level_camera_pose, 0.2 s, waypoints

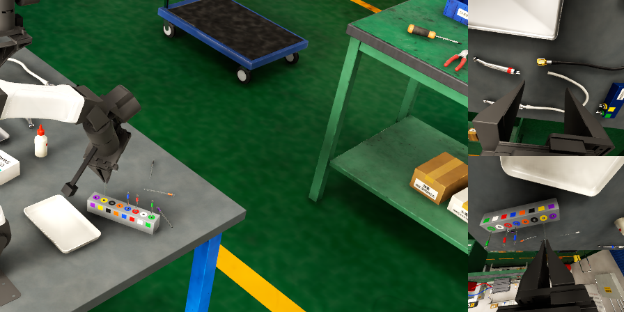R -138 1049 1307, 17 86 47, -94 0 34, 3. L -510 1040 1744, -1 100 -5, -68 3 74, 75. Camera 1148, 9 58 81, 99 -14 0
R466762577517586547406500534003 L372760686499600495432503574075

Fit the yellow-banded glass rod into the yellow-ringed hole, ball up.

R465765577517586548406500534000 L373760686
